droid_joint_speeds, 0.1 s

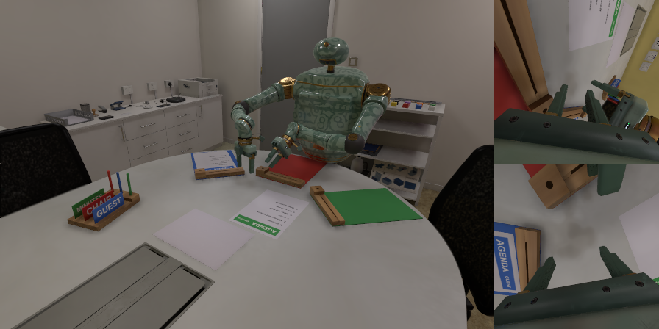R joints 80 31 -74 79 108 -110 -82, 577 -192 84, 0 1 -100, 30 96 1, 84. L joints 69 3 -91 102 40 -104 25, 490 -111 97, 74 -23 -63, 60 -18 78, 34. Torso joints 261. Base. Camera 1572 518 632, -75 -53 -40, -58 82 0

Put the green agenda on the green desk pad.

[0.00, 0.02, 0.00, 0.02, 0.00, 0.00, 0.01, 0.24, 0.00, -0.01, 0.00, 0.00, 0.00, -0.02, 0.01, 0.69, 0.000, -0.010, 0.010, 0.56]
